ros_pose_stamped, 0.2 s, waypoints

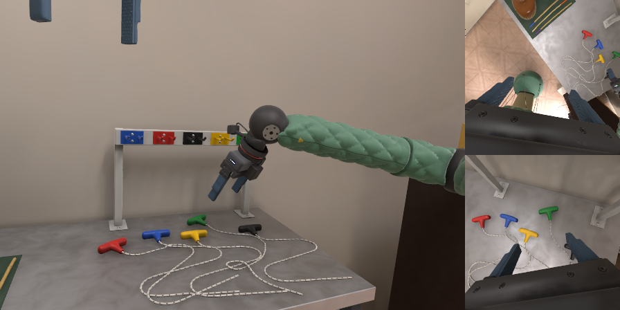R 661 -547 947, 51 -8 -86, -15 -99 1, 90. L 632 -114 1250, 0 0 -100, 0 -100 0, 110. Camera 305 162 1172, 43 -89 -16, -89 -45 7
right_pose: {position: {x: 0.6608, y: -0.5466, z: 0.9472}, orientation: {x: 0.961, y: -0.070, z: 0.265, w: 0.023}}
right_gripper: {position: 0.0900}
left_pose: {position: {x: 0.6318, y: -0.1142, z: 1.2498}, orientation: {x: -1.000, y: 0.000, z: 0.001, w: 0.001}}
left_gripper: {position: 0.1100}

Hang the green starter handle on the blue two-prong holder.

right_pose: {position: {x: 0.7013, y: -0.5598, z: 0.9072}, orientation: {x: 0.959, y: -0.071, z: 0.274, w: 0.026}}
left_pose: {position: {x: 0.6321, y: -0.1139, z: 1.2498}, orientation: {x: -1.000, y: 0.000, z: 0.001, w: 0.001}}
